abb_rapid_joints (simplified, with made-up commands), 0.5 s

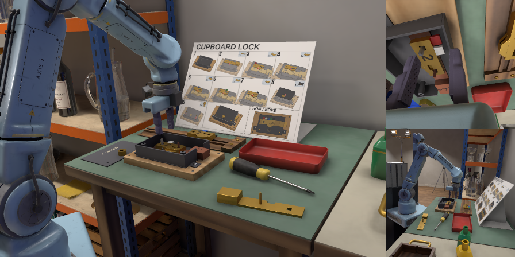R joints -32 16 -8 111 -15 62 68, 452 185 79, 1 -1 -100, 88 48 0, 39. Torso joints 385. Base. Camera 124 -684 375, 40 86 -32, 90 -44 -7
MoveAbsJ [-31.9,16.5,-7.9,110.6,-14.6,61.9,67.7], v10, fine, tool0;
g_MoveTo 39.5;
Set_torso [385.0];
Set_base [0.0,0.0,0.0];

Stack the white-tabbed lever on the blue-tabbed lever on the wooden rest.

MoveAbsJ [-32.1,15.9,-7.8,118.3,-12.0,53.7,70.3], v100, fine, tool0;
